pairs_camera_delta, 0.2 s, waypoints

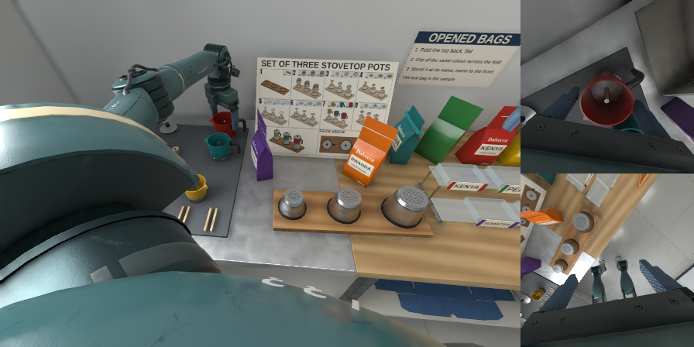R 355 -35 253, 0 68 73, 71 52 -48, 110. L -122 -186 798, 0 67 74, 73 50 -46, 96. Base. Head 45 47. Camera 537, 0 -68 -73

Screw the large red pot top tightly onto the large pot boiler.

L: position x=+0 y=+0 z=+0 grip=-40 | base forward=+0 left=+0 turn_left=+0.0
